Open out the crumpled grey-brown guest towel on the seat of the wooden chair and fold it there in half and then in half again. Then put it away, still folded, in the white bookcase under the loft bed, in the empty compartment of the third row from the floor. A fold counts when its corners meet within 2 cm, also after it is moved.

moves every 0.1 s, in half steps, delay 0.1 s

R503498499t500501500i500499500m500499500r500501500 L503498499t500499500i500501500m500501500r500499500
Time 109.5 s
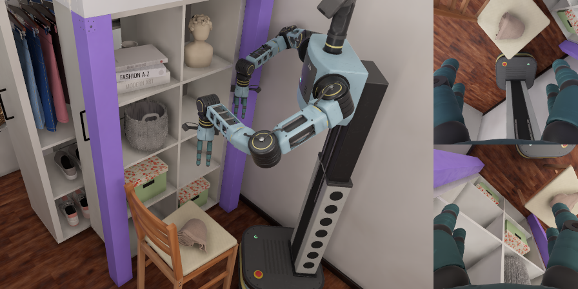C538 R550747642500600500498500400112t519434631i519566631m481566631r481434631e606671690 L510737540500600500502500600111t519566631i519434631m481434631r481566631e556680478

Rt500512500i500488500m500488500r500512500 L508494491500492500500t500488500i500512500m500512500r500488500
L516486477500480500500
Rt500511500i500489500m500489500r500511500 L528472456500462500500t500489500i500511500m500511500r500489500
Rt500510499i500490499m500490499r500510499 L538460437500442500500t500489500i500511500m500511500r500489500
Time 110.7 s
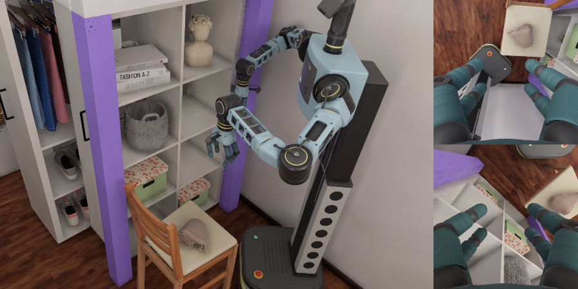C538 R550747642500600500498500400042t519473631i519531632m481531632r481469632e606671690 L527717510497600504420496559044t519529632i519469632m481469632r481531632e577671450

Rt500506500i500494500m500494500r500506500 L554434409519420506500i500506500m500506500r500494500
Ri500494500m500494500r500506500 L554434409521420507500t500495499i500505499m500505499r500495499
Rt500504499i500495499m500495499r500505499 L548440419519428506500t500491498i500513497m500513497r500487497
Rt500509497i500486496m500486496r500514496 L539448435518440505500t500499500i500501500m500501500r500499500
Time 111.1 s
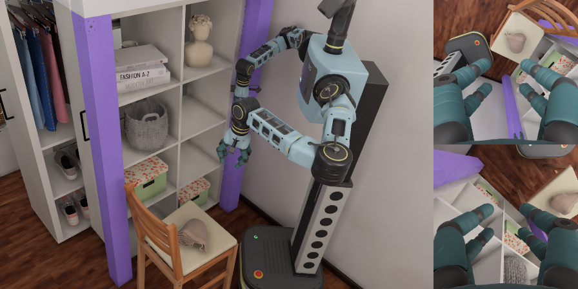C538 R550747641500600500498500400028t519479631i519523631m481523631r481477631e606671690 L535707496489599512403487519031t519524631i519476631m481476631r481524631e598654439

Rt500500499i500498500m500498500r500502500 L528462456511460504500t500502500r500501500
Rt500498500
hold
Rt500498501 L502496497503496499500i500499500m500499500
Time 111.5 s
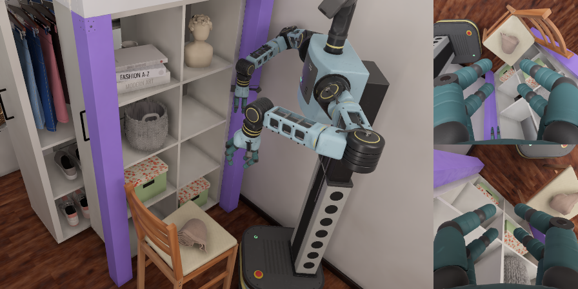C538 R550747642500600500498500400024t519479630i519520631m481520631r481480631e606671690 L538703491485598515401485501034t519525631i519475631m481475631r481525631e608644438

Ri500501500m500501500r500499500
hold
hold
hold
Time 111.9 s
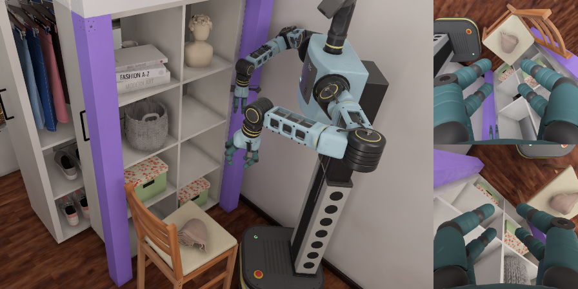C538 R550747642500600500498500400026t519479631i519521631m481521631r481479631e606671690 L538703490485598515401485500034t519525631i519475631m481475631r481525631e609644438

L504500500
R504498500 L504500500
hold
hold
hold
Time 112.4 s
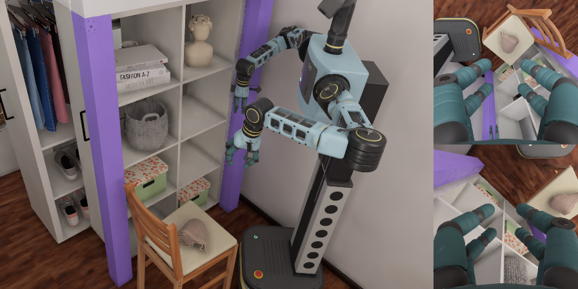C538 R550747642500600500498500400026t519479631i519521631m481521631r481479631e606670690 L538703490485598515401485500034t519525631i519475631m481475631r481525631e609644438

hold
R498500499499500502500
R479502493497502510500
R447504476493506524500e490518494
R403500456487510543500e478532485
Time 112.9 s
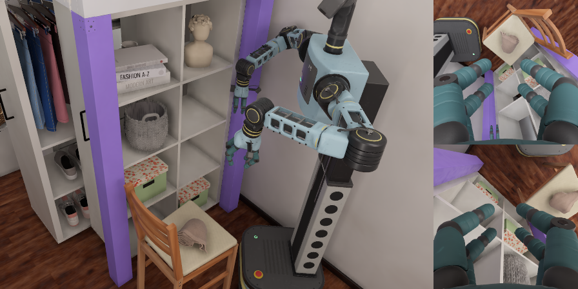C538 R547747640496600498497498400026t519479631i519521631m481521631r481479631e605672690 L538703490486598515401485500034t519525631i519475631m481475631r481525631e609644438

R359490428479512562500e466544478
R319468397469510582500e451552469
R292434356459502596500e430556458
R282388309446488610500e410554444
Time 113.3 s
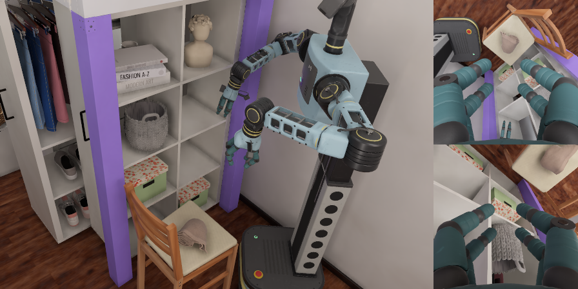C538 R525745629465593489494486401026t519479631i519521631m481521631r481479631e601677687 L538703490485598515401485500034t519525631i519475631m481475631r481525631e609644438

R296332261435468617500e391542433
R334270226429446621500e375520424
R399220205428420618500e366492421
R483204200437394609500e363462417
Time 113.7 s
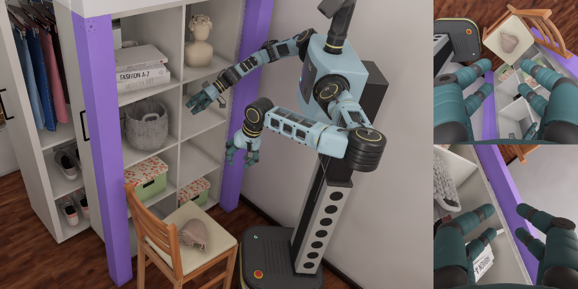C538 R491718592424547455527459413026t519479631i519521631m481521631r481479631e584685677 L538703490486598515401485500034t519525631i519475631m481475631r481525631e609644438

R573230208458370598500e365436414
R649294235489352584500e373412409 L504498500
R695380280526348570500e384390404
R702472344566356558500e402374402
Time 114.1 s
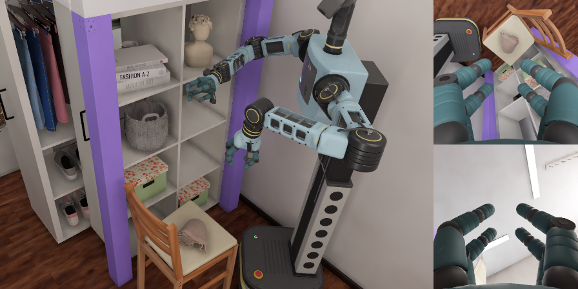C538 R505673540473498404595482473026t519479631i519521631m481521631r481479631e558673660 L538703490486598515401485500034t519525631i519475631m481475631r481525631e609643438

R671550414600376550500e423362405
R617594484623402547500e444358408
R555608541633432546500e463360412
R500594581633460546500e479372419
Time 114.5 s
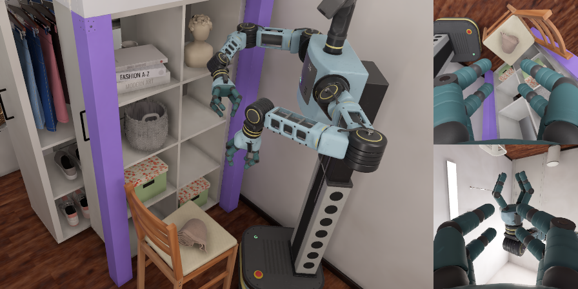C538 R528682529522544413596505527026t519479631i519521631m481521631r481479631e549657649 L538703490486598515401485500034t519525631i519475631m481475631r481525631e609643438

R461568600621482546500e492386426
R442536601602498542500e501404438
R443514587580504537500e505426450
R457500563556506527500e505452464
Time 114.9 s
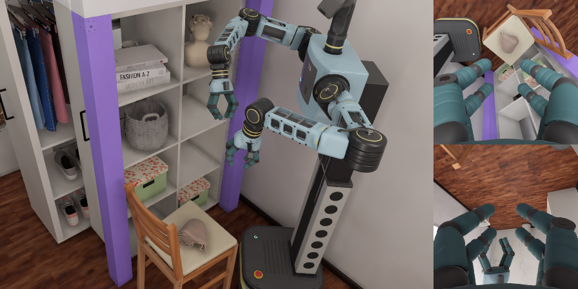C538 R523694544514590458591505541026t519479631i519521631m481521631r481479631e546639638 L538703490486598515401485500034t519525631i519475631m481475631r481525631e609643438

R475496539e504470477
R488496521516504509500e501488489
Re501494494
hold
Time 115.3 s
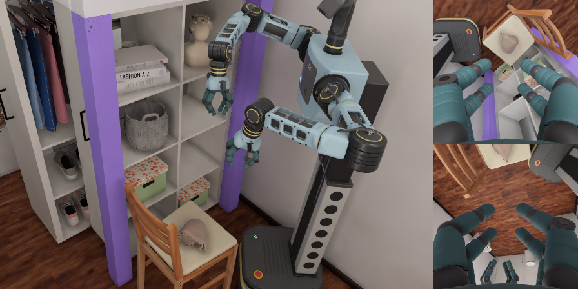C538 R519694550505597475591506540026t519479631i519521631m481521631r481479631e547632634 L538703490486598515401485500034t519525631i519475631m481475631r481525631e609643438

R502500504502500501500
hold
hold
hold
hold
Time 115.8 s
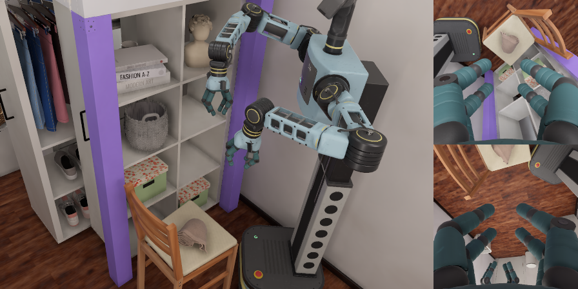C538 R518694551504597476592506540026t519479631i519521631m481521631r481479631e547632634 L538703490486598515401485500034t519525631i519475631m481475631r481525631e609644438

R502498504
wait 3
R502502504 L503502502
R502506504e500510500 L503506502e496512500
R502514504e498518499 L503514502e496520500
R503524502e498526499 L502522504e496530500
R503532502e499534497 L501532503e496536500
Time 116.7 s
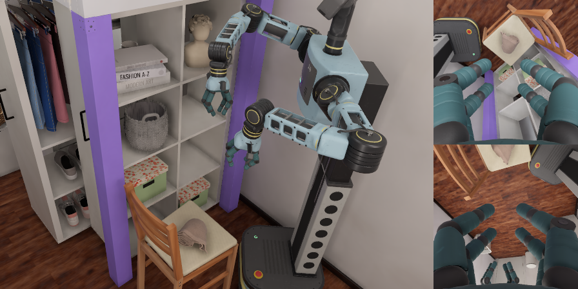C538 R518695551504597476591506540026t519479631i519521631m481521631r481479631e547633634 L538704490486598516401485500034t519525631i519475631m481475631r481525631e609645438

R503540502e501542498 L502540501e497544501
R503548502e501552498 L502548501e497552501
R503556502e501558498 L503556502e497558501
R503564502e498564499 L503562502e497564501
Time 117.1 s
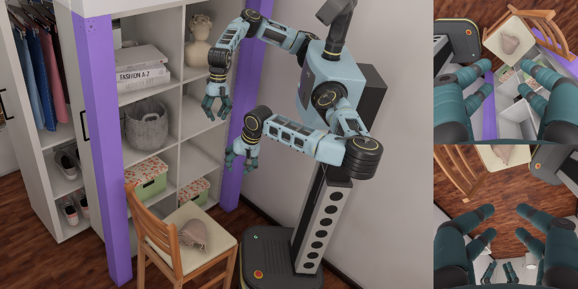C538 R518701551504597476592506540026t519479631i519521631m481521631r481479631e547639634 L538710490486598515401485500034t519526631i519475631m481475631r481525631e609651438

R501568503e498564499 L503568502e496562500
R501566503e498562499 L502566504e496560500
R501560503e498560499 L502560504e496558500
R503552502e498556499 L502552504e497556501
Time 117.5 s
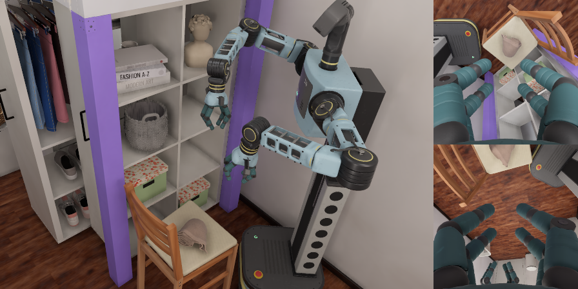C538 R518712551504597476591506540026t519479631i519521631m481521631r481479631e547649634 L538721490486598515401485500034t519526631i519475631m481475631r481525631e609660438

R503550502e500552500 L502550501e497552501
R503550502e501552498 L502548501e497552501
R503552502e501554498 L502552501e497556501
R502556501e501558498 L503556502e497560501
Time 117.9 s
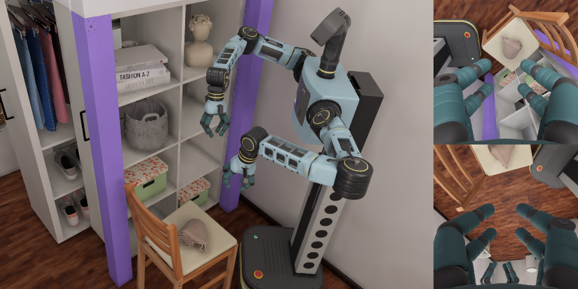C538 R519722551504597476591506540026t519479631i519521631m481521631r481479631e547660634 L538730490486598515401485500034t519526631i519475631m481475631r481525631e609671438

R501558503e498562499 L503558502e498562499
R501554503e498556499 L503552502e498558499
R502548504e500550500 L501546503e497552501
R503550502e501552498 L501548503e496552500
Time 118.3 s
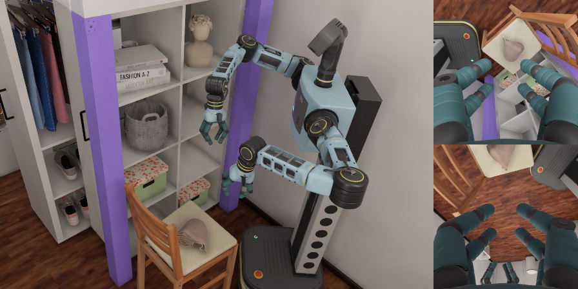C538 R518731551504597476592506540026t519479631i519521631m481521631r481479631e547669634 L538739490485598516401485500034t519526631i519475631m481475631r481525631e609680438

R503554502e501556498 L503556502e497558501
R503560502e499562497 L503560502e497562501
R502558501e498562499 L502558501e498562499
R502552501e498556499 L502552501e497556501
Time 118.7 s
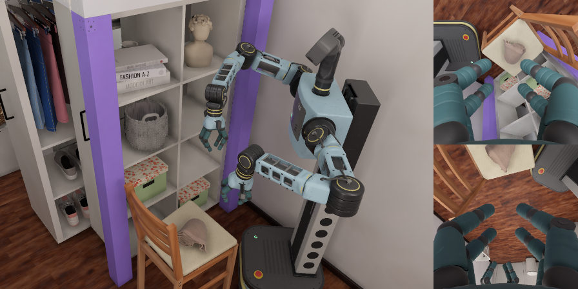C538 R518738551504597476591506540026t519479631i519521631m481521631r481479631e547675634 L538747490486598515401485500034t519526631i519475631m481475631r481525631e609686438

R501546503e500550500 L502546501e497552501
R502548504e500550500 L503548502e497552501
R502550504e500552500 L502548504e497552501
R503552502e501554498 L502550504e497554501
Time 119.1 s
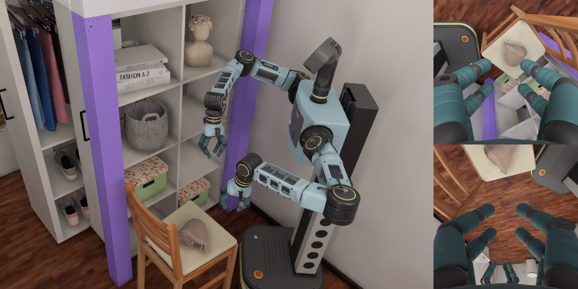C538 R518747551504597476592506540026t519479631i519521631m481521631r481479631e547684634 L538755490486598515401485500034t519526631i519475631m481475631r481525631e609695438

R502554501e499558497 L501554503e497558501
R502558501e499560497 L502558501e497560501
R502556501e498558499 L502556501e499562502
R503554502e500556500 L502554501e498556499
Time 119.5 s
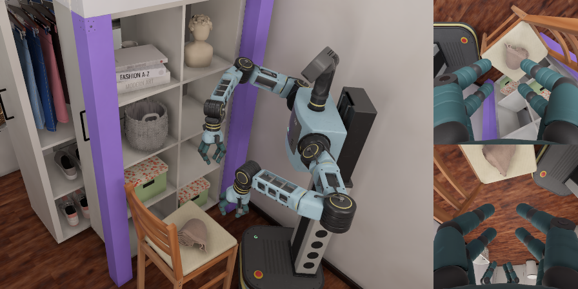C538 R518756551504597476591506540026t519479631i519521631m481521631r481479631e547693634 L538764490486598516401485500034t519526631i519475631m481475631r481525631e609704438

R503554502e500556500 L502554501e497556501
R503556502e500558500 L503556502e497558501
R501556503e501558498 L503556502e498560499
R501558503e499560497 L502558501e497562501
